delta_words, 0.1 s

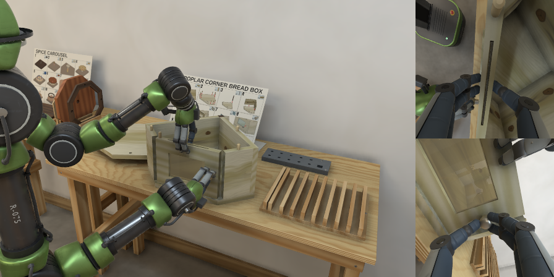R 15 558 921, 43 1 90, 22 -97 -9, 11, tips 0 -16 144, 12 13 146, -12 12 146. L -56 489 995, 0 100 0, 42 0 91, 14, tips 0 17 146, 12 -13 147, -12 -13 146. Base. Camera 654, 1 42 91, 100 -2 0

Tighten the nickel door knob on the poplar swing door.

R left 1 up 1 tipaway 16 tipleft 36 close 11t500514494i500487495m500486494 L right 0 tipaway 0 close 14t500485495i500514495m500514494
